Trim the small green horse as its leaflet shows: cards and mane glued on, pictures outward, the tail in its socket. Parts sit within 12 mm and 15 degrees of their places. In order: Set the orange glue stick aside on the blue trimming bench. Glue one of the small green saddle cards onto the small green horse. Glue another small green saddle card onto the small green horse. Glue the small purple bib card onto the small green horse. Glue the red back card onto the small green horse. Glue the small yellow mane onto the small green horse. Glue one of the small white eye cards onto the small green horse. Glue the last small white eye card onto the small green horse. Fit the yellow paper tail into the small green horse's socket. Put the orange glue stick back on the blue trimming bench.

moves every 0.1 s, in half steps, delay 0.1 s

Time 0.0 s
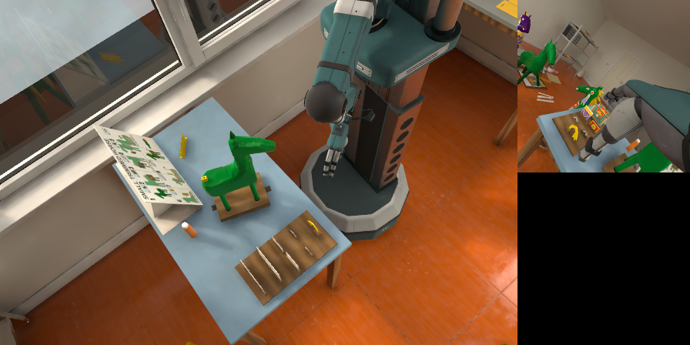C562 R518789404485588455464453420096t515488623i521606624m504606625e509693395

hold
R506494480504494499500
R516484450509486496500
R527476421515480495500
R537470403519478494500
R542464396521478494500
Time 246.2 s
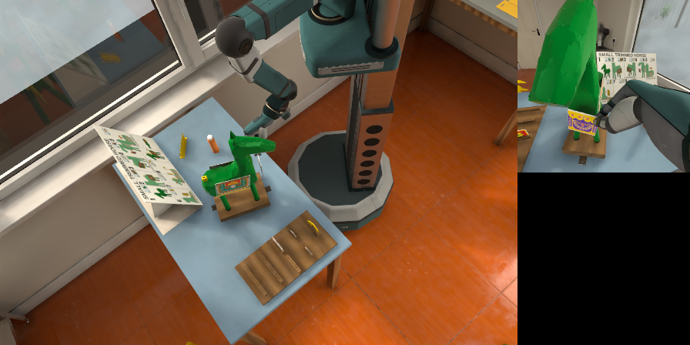C562 R452795425496578438400492496000t516540624i517551625m507545562e456677440

R498498500500500500500
R500500500
R500500500
R491500498498500502500
R485500497499502504500
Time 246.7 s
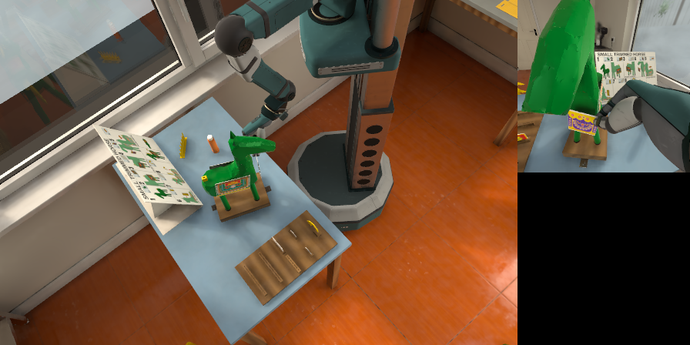C562 R451795424496578437400493497000t516540624i517551625m507545562e456676440

R483500497498502502500
R483500495498502502500
R485500495
R489500498
R494500499
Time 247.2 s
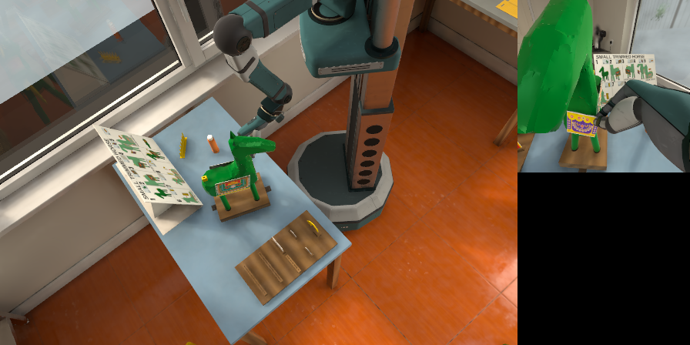C562 R447795423494577437401490498000t515540624i517551625m507545562e455676441

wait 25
Rt504510497
hold
hold
hold
hold
Rt503508497i501492497
Rt502506498i500494498m500500501
Rt502505499i501495499m500500502
Rt501504499i501496499m500499503
Rt501503499i501497499m500499504
Rm500499504
Ri500498499m500500504
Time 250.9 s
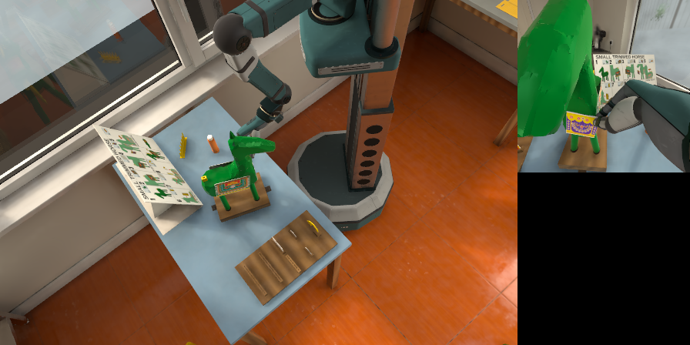C562 R446795423493577437401490498000t516539625i517551626m507544565e455676441

Rt501503499
Rm500500503
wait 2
Rt500502500i499500500
Rt500501500i500501500m500500499
Rt500498500i500502501
Rt500496499i499504501
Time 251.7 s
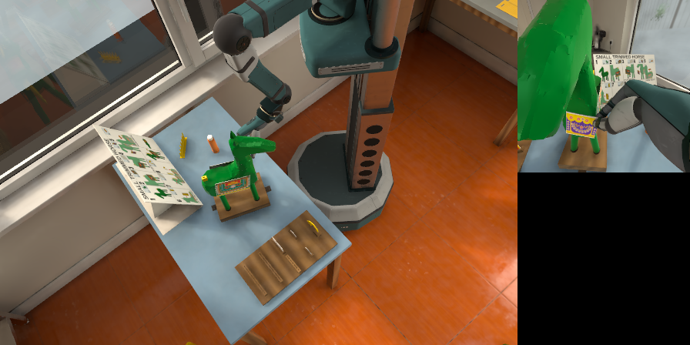C562 R446795423493577437401490498000t515537625i517550625m507544570e455676441

Rt500491499i498513501m500500501
Ri498516500m500500503
Rt500498500i499510500
Rt500503500i500502499
Ri500497500m499500502
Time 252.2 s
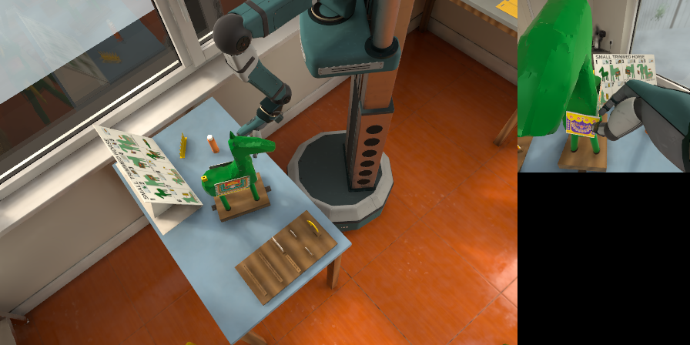C562 R446795423493577437401490498009t515529624i515564626m507544573e455676441

Rt500503500
hold
hold
hold
R497494515500504502500
R496490531502506502500
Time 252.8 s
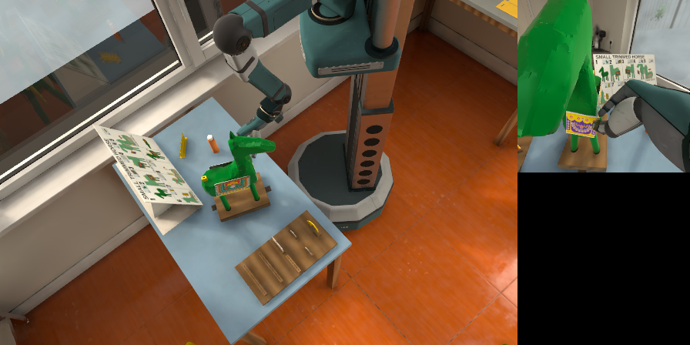C562 R446795423493577437401490499004t515533624i515561626m506544574e455676441

R508490541504504501500
R528496537504500501500
R556518503504488501500
R576540464506472501500
R581554435506464501500
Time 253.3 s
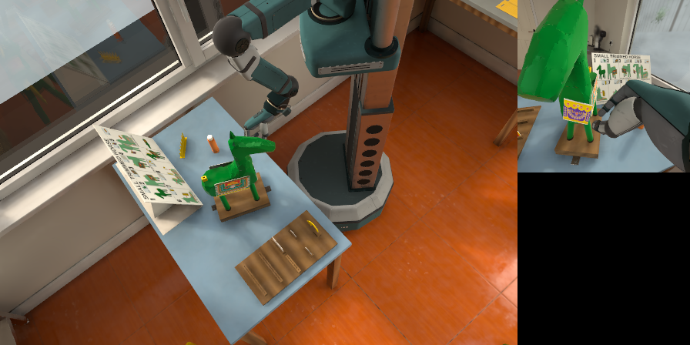C562 R454796429495580440401489494004t515533624i515561626m506544574e454679442

R575558419508462500500
R562556406508462500500
R552550394509462502500
R546542385511464504500
R541534379511466504500
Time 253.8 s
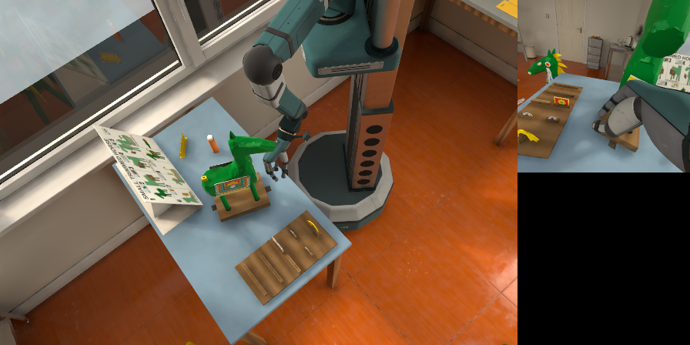C562 R472812405513584448409489459004t515533624i515561626m506544574e472688424

R532526375513468503500
R521520371517472505500
R491512377519480502500
R461506390519490502500
R429504421514500499500
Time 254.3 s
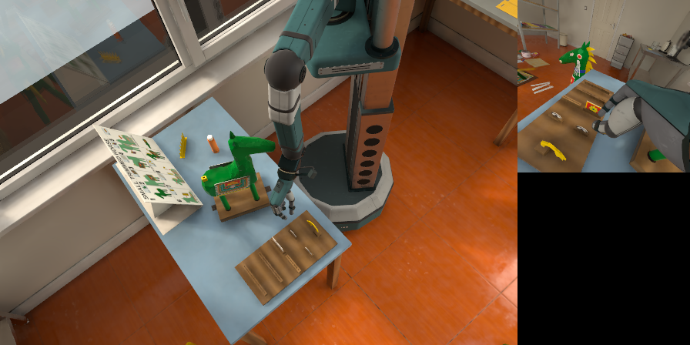C562 R475818372522591465422494437004t515533624i515561626m506544574e486686416

R411508453508510498500
R430526477504510499500
R460542494502506500500
R482530502
R493510504
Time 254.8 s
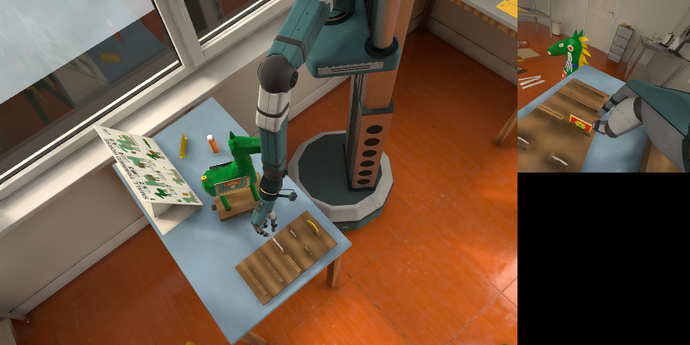C562 R460825362521593470419499441004t515533624i515561626m506544574e481692419

hold
hold
R514512481500498498500
R529526463499496496500
R526532468
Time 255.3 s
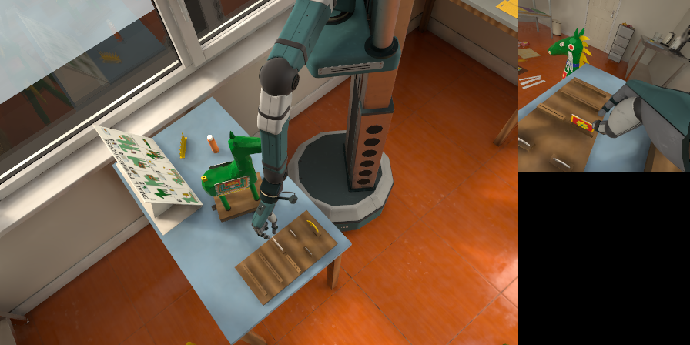C562 R461827359522593470420500440004t515533624i515561626m506544574e482695419

R516532480498498498500
R507530493
R502524500
R500514500
R500504500
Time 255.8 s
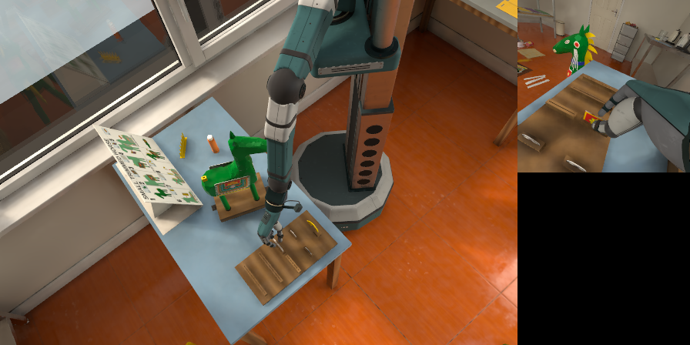C562 R464835356524592469421500439004t515533624i515561626m506544574e486705419

hold
hold
Rt500504500i501494500
hold
Rt500504500i501493499
Rt500504500i501494499
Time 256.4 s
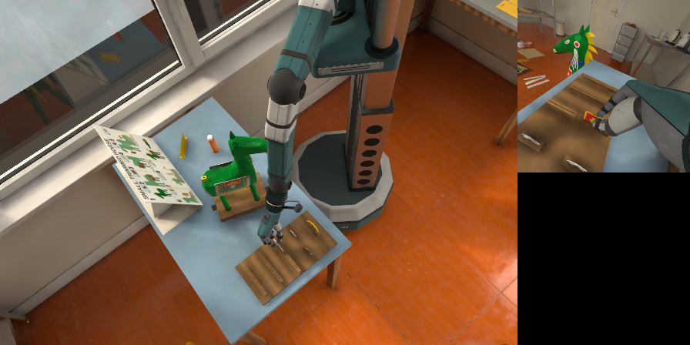C562 R464835356523592469421500439000t515536624i516556626m506544574e486705419

Rt500504500
Rt500504500
Rt500501499
Rt500505498i500494498m500500498
Rt501508497i502490496m501500497
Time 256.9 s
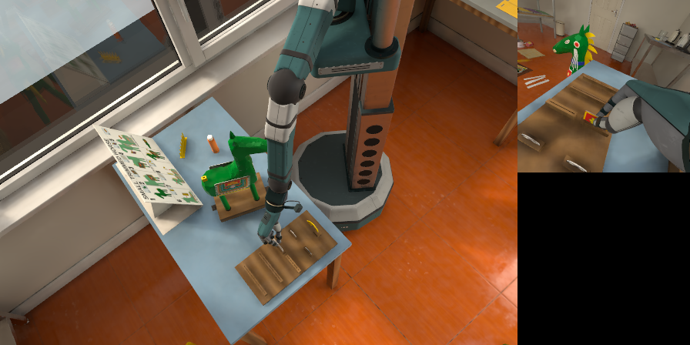C562 R464835356523592469421500439000t515539625i517553626m506544574e486705419

Rt501509497
Rt501510497m500500497
R500492500m500500497
R500478500m500500497
R500460500i500490497m500500497
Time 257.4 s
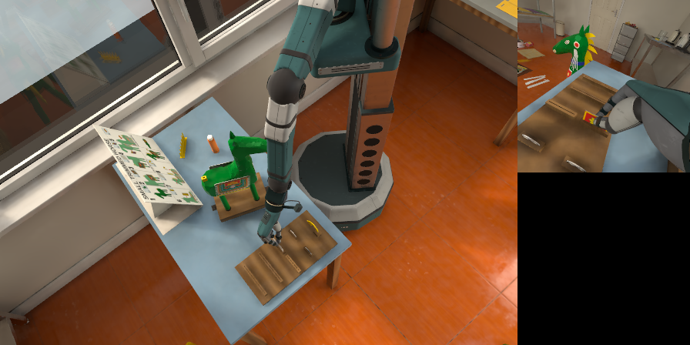C562 R464835356523592469421500439000t516540624i518551625m506544570e486705419

R500446500
R506438507503494504500i501490496m500500497
R514436520506484511500
R525450534508472521500m500500497
R534476548510462531500
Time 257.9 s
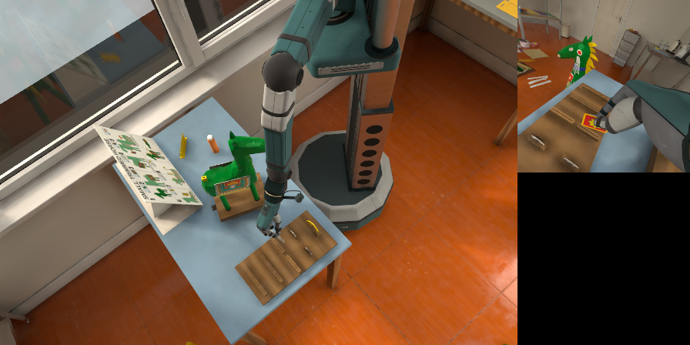C562 R465820358521594472424498435000t515540624i517551625m506544566e485689417

R536496558513456536500
R535504560516454538500m500501498
R531504563514454538500
R524506567514456538500
R515508574516458540500
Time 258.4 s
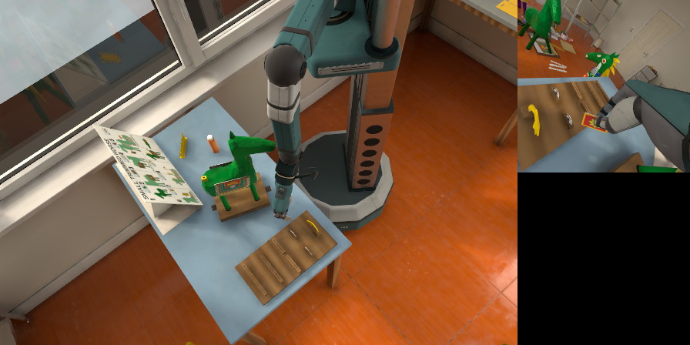C562 R473818376493599489463487408000t515540624i517551625m506545563e487682416

R508508580516458540500
R500508588519460541500
R489510594519462543500
R479510598521462545500
R469508600525464544500
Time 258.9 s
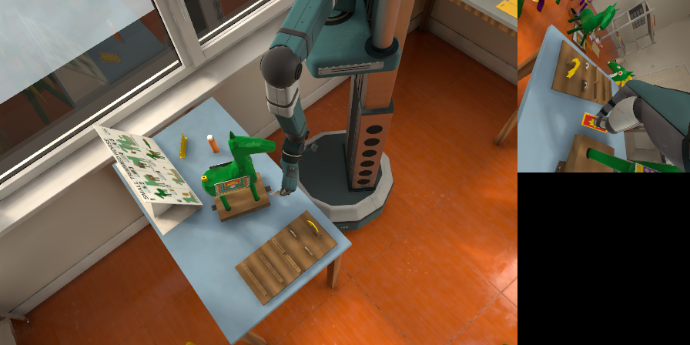C562 R472820400458590496504497400000t515540624i517551625m506545562e484684417

R461504598527468543500
R452504597529470543500
R444502595533470542500
R437498590535472542500
R432496585537472541500
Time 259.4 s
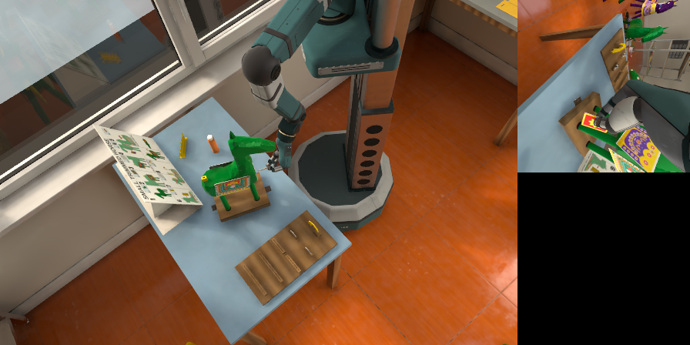C562 R459820426426567500528531409000t515540624i517551625m506545562e471689425

R426492576537472541500
R419490572539474539500
R414488569541474539500
R411484565542474536500
R413484563544474534500
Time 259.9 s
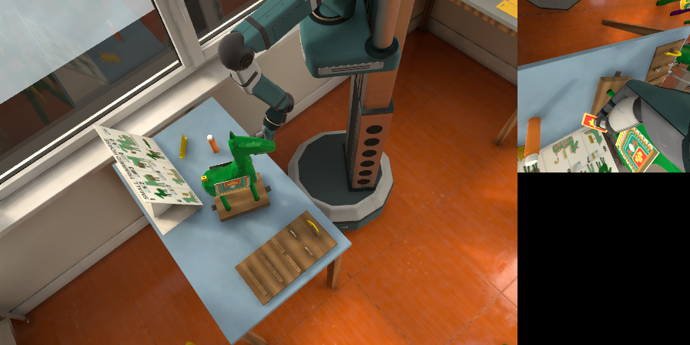C562 R439816445407536496530571437000t515540624i517551625m506545562e454691442

R413482563545474532500
R412482561545476532500
R420490557544478526500
R431504553539480521500
R449518541529486514500
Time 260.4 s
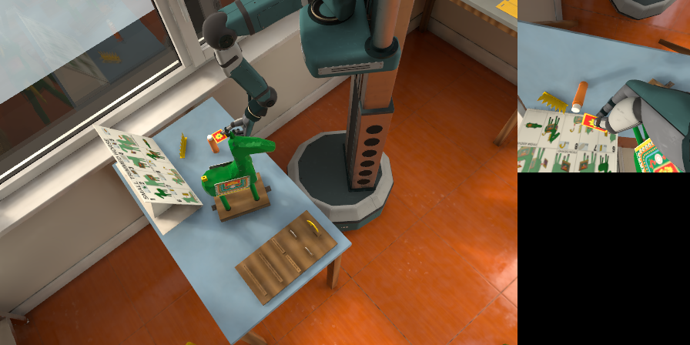C562 R417812459402514483518596478000t515540624i517551625m506545562e443690461

R469532527518492509500
R485530515509496504500
R495514507
hold
hold
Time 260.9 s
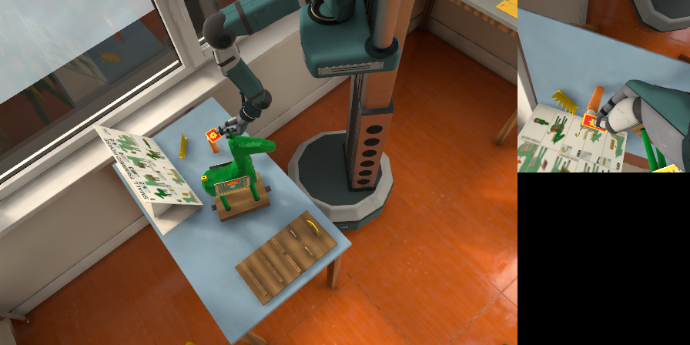C562 R411817464403511479513599491000t515540624i517551625m506545562e441696468

R500506498497502496500
R497512496496504493500
R499514496
R500512498t503510497i502491497
R500512500
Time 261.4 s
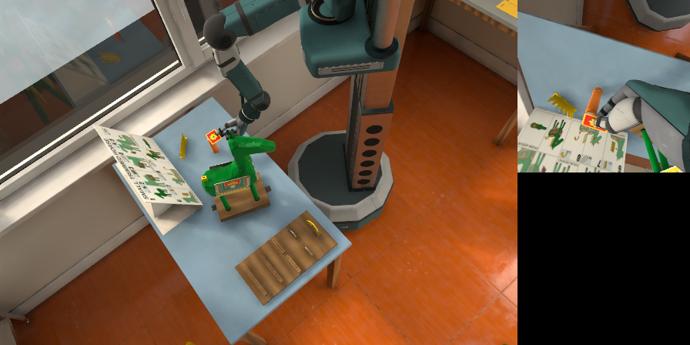C562 R411820464403513480516598489000t515540624i517551625m506545562e441697468

R500510500
R500506500
hold
hold
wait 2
R499494504500502500500
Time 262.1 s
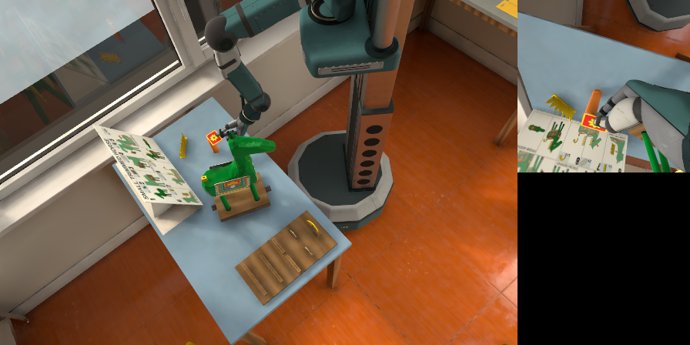C562 R411822464403513480516598489000t516540624i518551626m506545562e441699468

R496488509
R492496512502502500500
R492508512
R495510507
hold
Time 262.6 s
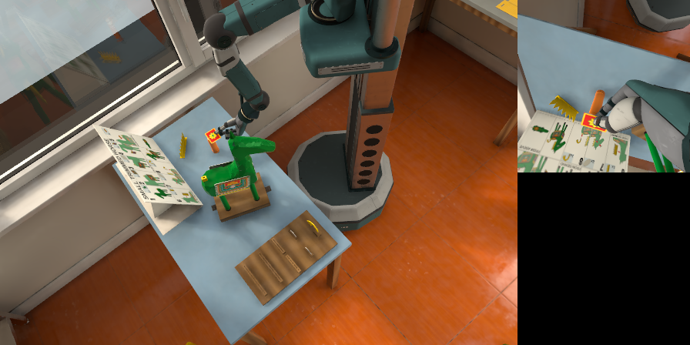C562 R410821466403514482516598490000t516540624i518552626m506545562e441698470

R500500502500500500500
hold
R497494505
R494488509502500502500
R492498512502500502500
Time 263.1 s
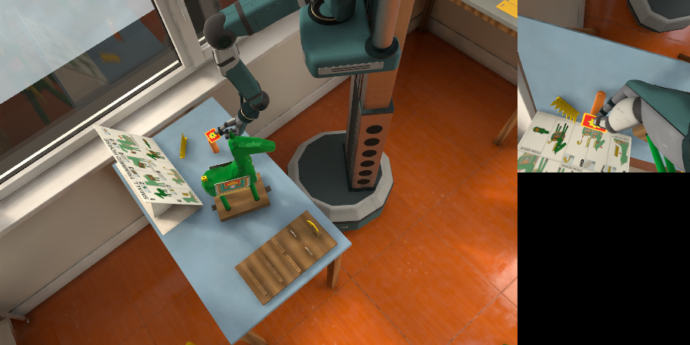C562 R409821467403514482516598490000t516540624i518552626m506545562e440698470

R494508511502502502500
R497508507
hold
hold
R498500502
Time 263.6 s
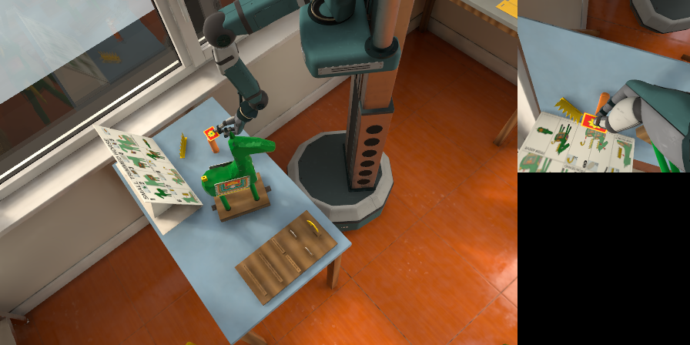C562 R408822469402513483514599491000t516540624i518552626m506545562e440699472

R497494505
R493490507500502502500
R492498510498504502500
R494508509
R495508507
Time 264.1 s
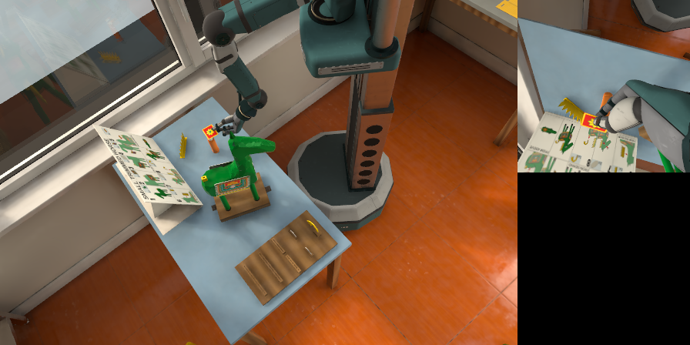C562 R407821470402512485513599491000t516540624i518552626m506545562e440698473

hold
R500502502500500500500
hold
R500500500
hold
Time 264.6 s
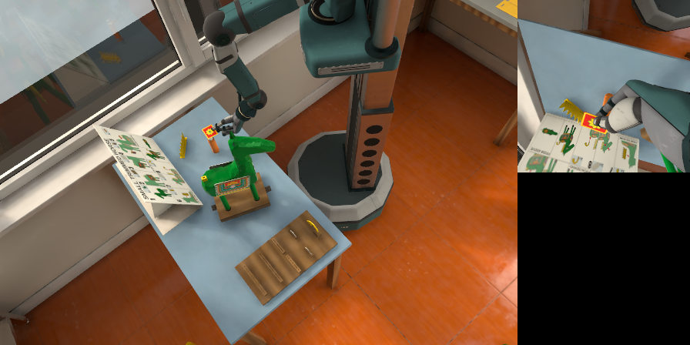C562 R406822471402512485513599491000t516540624i518552626m506545562e440700474

hold
R500480500
R500458498
R498442488494504493500
R499436476487510486500
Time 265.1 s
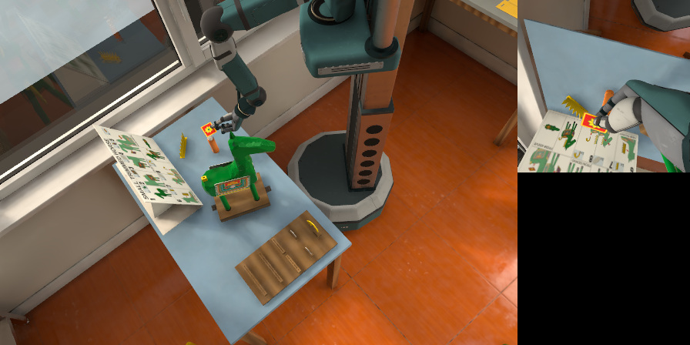C562 R406816470402513485514599490000t516540624i518552626m506545562e439695474

R501442457478518474500
R506450438474526462500
R508452427473532457500
R509452425477536456500
R509452425481538457500
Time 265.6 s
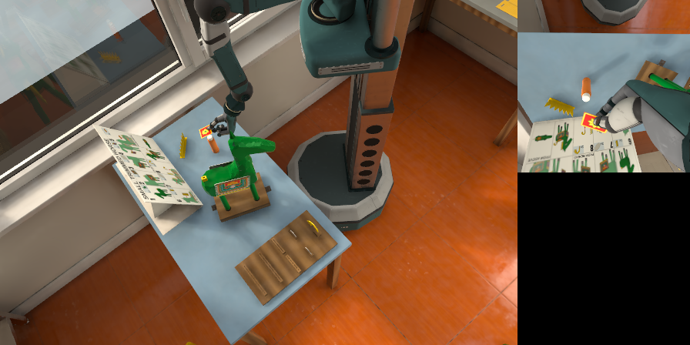C562 R408802457408540502537586464000t516540624i518552626m506545562e443669464

R507450425485542458500
R507450423491544457500
R507450423496546458500
R507450423498550462500
R509450425503552465500
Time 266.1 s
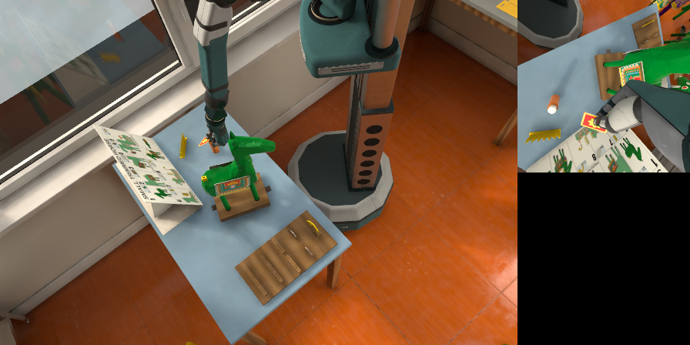C562 R410791440433569526546566441000t516540624i518552626m506545562e453650455

R509454425508552468500
R508458421512552469500
R508466419517552472500t503508497i501490496
R508474419518552476500
R510480420521554481500
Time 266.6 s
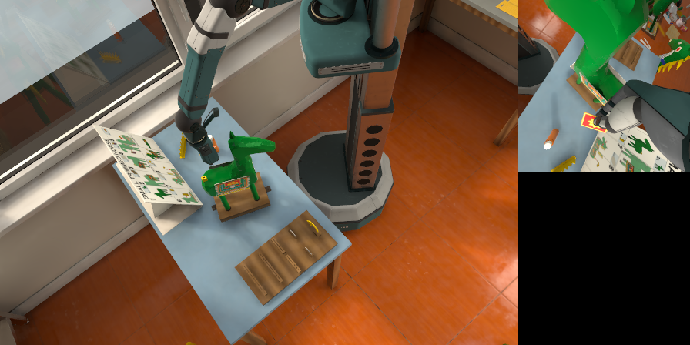C562 R415779418481579558529561426000t516540624i518551625m506545562e459652446

R511486424522552485500
R512498436520544490500
R510510451517534492500
R508524470511522496500
R505530487506512499500
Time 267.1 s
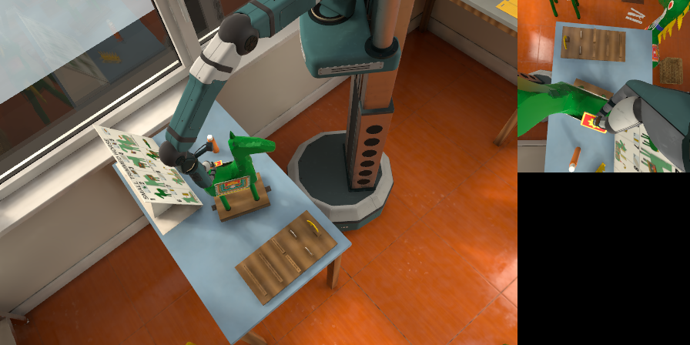C562 R419777402514569571508571430000t517540624i518551625m506545562e460672436

R503520495
R500508500
hold
hold
hold
R500508498
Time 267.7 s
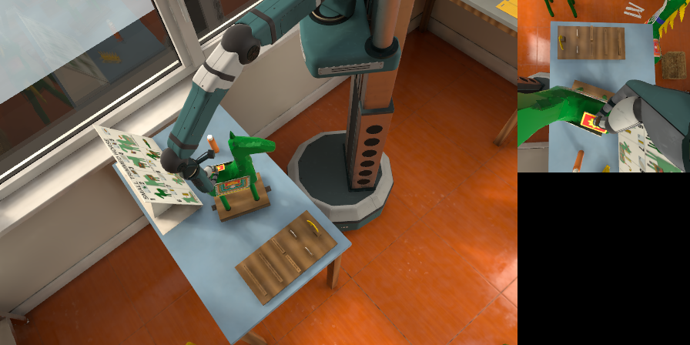C562 R420781400518567572504573432000t517540624i518551625m506545562e460679435

R499516496500498500500
R500518498
R500514500500498500500
hold
R500502500
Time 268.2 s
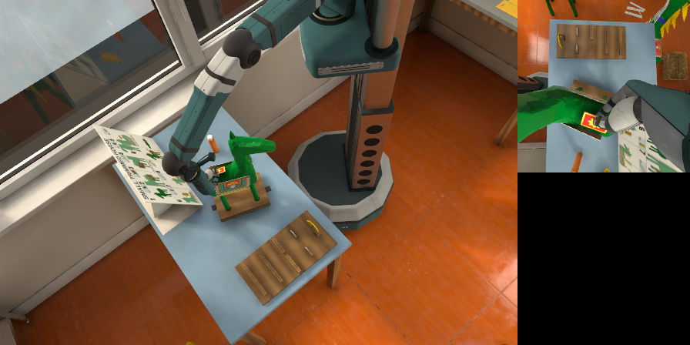C562 R420785400518567572505573432000t517540624i518551625m506545562e460683435

hold
hold
hold
Rt501505498i500495498
Rt501500500i500499500
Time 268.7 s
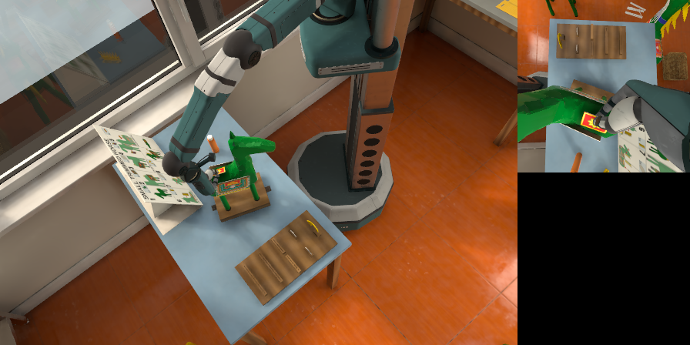C562 R419785400518567572505573432000t517540624i518551625m506545562e460684435

R500498500t500498500i500502500
Rt500496500i500504500
Rt500493500i499509500m500499503
Rt499493500i498514500m500498507
Rt499497500i498510499m500498507
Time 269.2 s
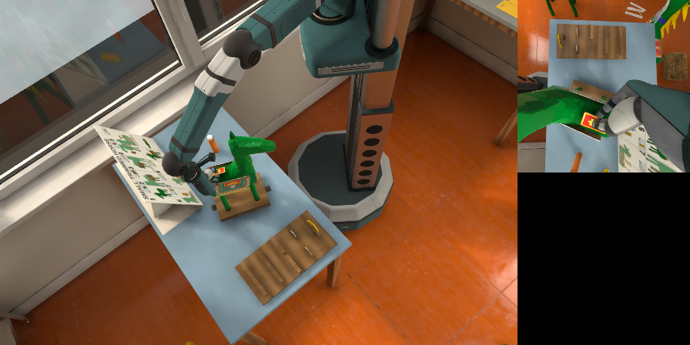C562 R419785400518567572505573432001t516534624i517556626m506544564e460683435

Rt499500500i499503499m500500503
Rm500500502
Ri499502501m500500502
R500500500500500500500i499503501m500500502
R500498500i499504501m500500502
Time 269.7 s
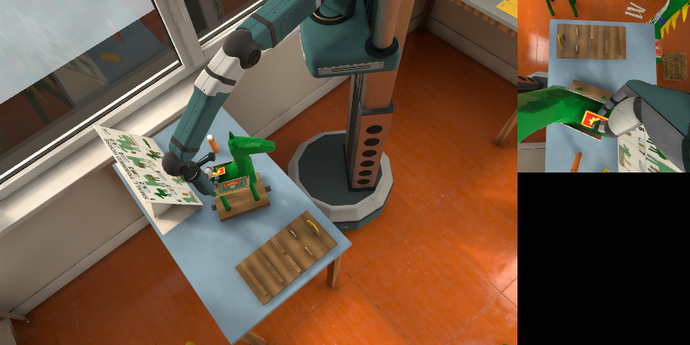C562 R419785400517567572505573432003t515533624i516559625m506543570e460683435

R500498500m500500502
R500498500m500500502
R500498500m500500502
R502496498m500501502
R503496495i499501500
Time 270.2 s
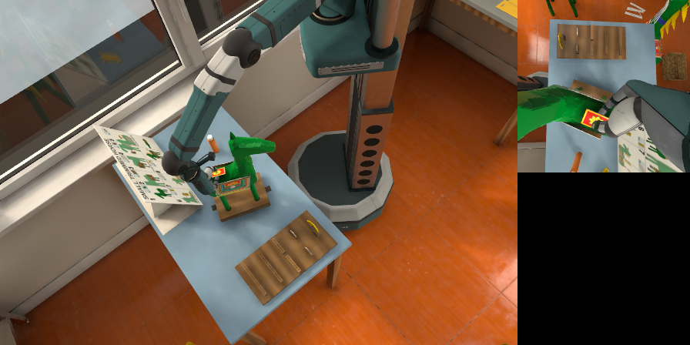C562 R419784400517567572505573432005t515533624i515562626m507543573e460683435

R503494493
R502492491i499500500
R503492487i500499500
R503492487i500498500
R504490489500500500500
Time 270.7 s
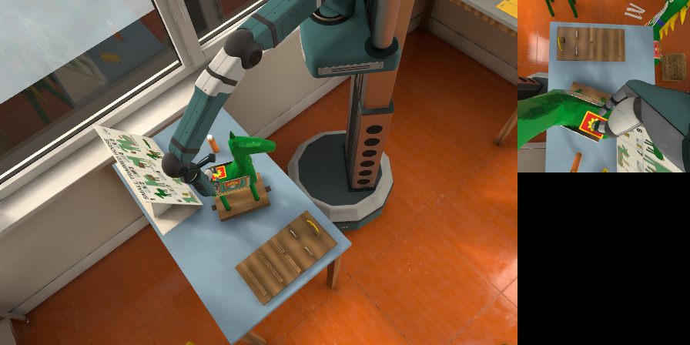C562 R420782397517567573505573432005t515533624i515562626m507544574e461683434

R502486491
R503482493
R502486498
hold
R500500500500500500500
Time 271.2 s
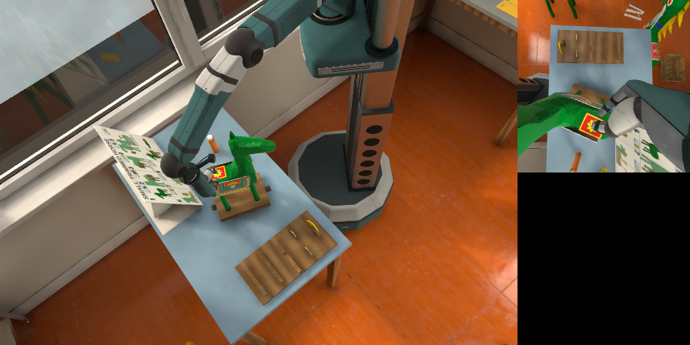C562 R421779395517567573505573432005t515533624i515561626m507544574e461681433

R500500500
hold
R497502513498496500500
R489506537494488499500
R488510549492484500500
R490512551492484502500
